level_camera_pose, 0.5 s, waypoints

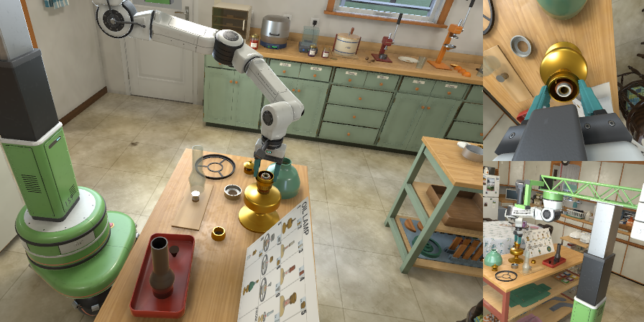R 141 634 861, -1 100 0, 96 1 -29, 58. Base. Camera 840, 5 56 83, 100 -9 0
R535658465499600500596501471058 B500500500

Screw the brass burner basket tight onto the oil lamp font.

R535662465500600501596500471048
